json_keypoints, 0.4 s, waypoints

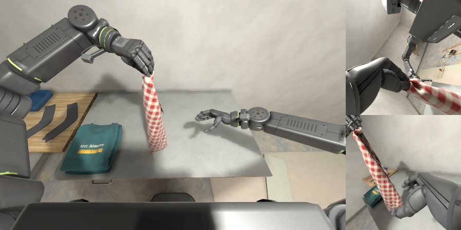R 407 -126 1170, -33 80 -50, 92 38 0, 56, tips 12 5 104, 17 74 105, 3 73 105, -10 73 103, -23 75 92. L 454 77 1387, -4 -57 -82, 57 66 -49, 0, tips 12 -31 105, 18 -42 105, 5 -41 106, -11 -38 102, -23 -40 91. Base. Head 0 52. Camera 129 -1 1590, 61 0 -79, 0 -100 0
{"right": {"points": [446.5, -222.3, 1229.7, 371.8, -140.7, 1169.8, 441.8, -111.8, 1169.7], "thumb": [12.5, 5.0, 104.1], "index": [17.5, 73.5, 105.2], "middle": [3.4, 73.0, 104.8], "ring": [-10.3, 73.4, 102.6], "little": [-23.1, 75.0, 91.7]}, "left": {"points": [458.9, 146.2, 1485.3, 460.1, 84.1, 1382.1, 448.8, 70.9, 1391.9], "thumb": [12.4, -30.6, 105.2], "index": [17.6, -41.8, 105.4], "middle": [4.6, -40.9, 106.3], "ring": [-10.8, -38.1, 102.5], "little": [-23.4, -40.2, 91.3]}, "base": [0.0, 0.0, 0.000], "head": [0.000, 0.906]}

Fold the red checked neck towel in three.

{"right": {"points": [446.6, -222.5, 1229.8, 371.6, -141.2, 1169.7, 441.8, -112.2, 1169.4], "index": [17.3, 73.7, 105.1], "ring": [-10.3, 73.6, 102.5], "little": [-22.6, 75.3, 91.9]}, "left": {"points": [458.8, 146.7, 1484.9, 460.5, 84.7, 1381.6, 449.2, 71.3, 1391.4], "thumb": [17.4, -67.3, 84.6], "index": [15.5, -21.1, 94.4], "middle": [4.2, -29.9, 100.3], "ring": [-10.7, -38.9, 102.4], "little": [-23.3, -40.1, 91.3]}, "base": [0.2, -0.4, 0.000]}
